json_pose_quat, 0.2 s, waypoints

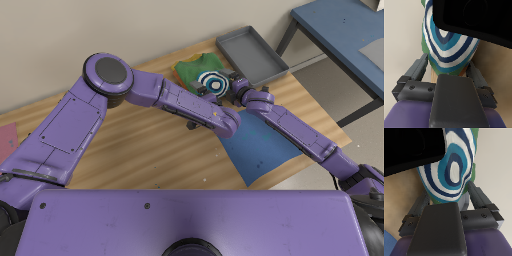R 570 -132 56, 77 39 -50, 44 23 87, 94. L 511 -18 58, 79 40 -47, -42 -21 -88, 94. Base. Head 0 66. Camera 109 0 653, 41 0 -91, 0 -100 0
{"right": {"position": [0.570, -0.132, 0.056], "rotation": [0.264, 0.453, 0.738, 0.425], "gripper": 0.094}, "left": {"position": [0.511, -0.018, 0.058], "rotation": [0.438, -0.730, 0.449, -0.271], "gripper": 0.094}, "base": [0.000, 0.000, 0.000], "head": [0.002, 1.153]}

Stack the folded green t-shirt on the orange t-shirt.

{"right": {"position": [0.571, -0.132, 0.056], "gripper": 0.089}, "left": {"position": [0.511, -0.018, 0.057], "gripper": 0.089}, "head": [0.002, 1.151]}
